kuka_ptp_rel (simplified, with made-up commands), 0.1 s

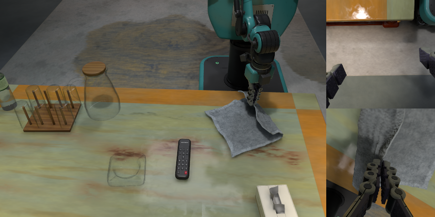R joints -15 68 151 0 97 -7, 569 -32 93, -12 -4 -99, 38 -93 -1, 2. L joints 27 40 140 15 94 -107, 521 358 273, 5 -26 -96, -99 -17 0, 116. Torso joints 9. Camera 1517 -211 845, -76 -12 -64, -11 99 -7

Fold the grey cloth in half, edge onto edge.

R: PTP_REL {A1 1.65, A2 0.35, A3 -0.50, A4 -0.22, A5 -0.05, A6 -1.66}
R: GRIP(0.2)
